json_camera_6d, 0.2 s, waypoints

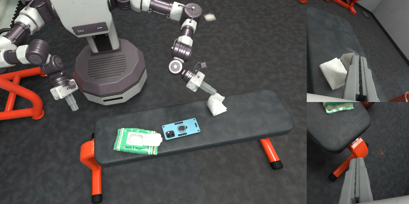R -356 43 935, 33 88 34, -35 45 -82, 0. L 292 -37 939, 83 56 -5, -40 54 -74, 2. Camera 1301, -7 -53 -85
{"right": {"position": [-0.356, 0.043, 0.935], "rotation": [0.875, -0.150, -0.461, -0.355, 0.451, -0.819], "gripper": 0.000}, "left": {"position": [0.292, -0.037, 0.939], "rotation": [0.385, -0.632, -0.673, -0.403, 0.541, -0.738], "gripper": 0.002}}

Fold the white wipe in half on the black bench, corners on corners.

{"right": {"position": [-0.356, 0.043, 0.935], "rotation": [0.874, -0.150, -0.462, -0.356, 0.451, -0.819], "gripper": 0.000}, "left": {"position": [0.294, -0.041, 0.940], "rotation": [0.401, -0.658, -0.637, -0.383, 0.511, -0.769], "gripper": 0.001}}
